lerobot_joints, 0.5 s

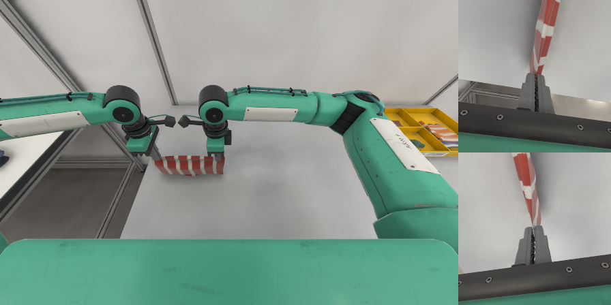R joints 85 14 -84 111 87 -96 6, 445 40 932, 0 0 -100, 100 0 0, 3. L joints 102 60 -102 128 93 -84 -22, 447 255 931, 0 0 -100, -100 -1 0, 2. Torso joints 576. Base. Head 0 52. Camera 130 2 1360, 61 0 -79, 0 -100 0
{"right_j1.pos": 84.6, "right_j2.pos": 14.4, "right_j3.pos": -83.8, "right_j4.pos": 110.9, "right_j5.pos": 86.8, "right_j6.pos": -96.2, "right_j7.pos": 5.8, "right_grip.pos": 3, "left_j1.pos": 101.5, "left_j2.pos": 60.1, "left_j3.pos": -102.5, "left_j4.pos": 128.3, "left_j5.pos": 92.7, "left_j6.pos": -84.2, "left_j7.pos": -21.8, "left_grip.pos": 2, "t1.pos": 576.3, "forward.pos": 0.0, "left.pos": 0.0, "turn_left.pos": 0.0, "pan.pos": 0.0, "tilt.pos": 51.9}

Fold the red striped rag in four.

{"right_j1.pos": 82.2, "right_j2.pos": 14.4, "right_j3.pos": -83.5, "right_j4.pos": 102.2, "right_j5.pos": 89.7, "right_j6.pos": -95.7, "right_j7.pos": -2.6, "right_grip.pos": 5, "left_j1.pos": 99.6, "left_j2.pos": 55.7, "left_j3.pos": -104.3, "left_j4.pos": 118.5, "left_j5.pos": 97.2, "left_j6.pos": -84.3, "left_j7.pos": -27.8, "left_grip.pos": 0, "t1.pos": 575.4, "forward.pos": 0.0, "left.pos": 0.1, "turn_left.pos": 0.0, "pan.pos": 0.1, "tilt.pos": 51.9}
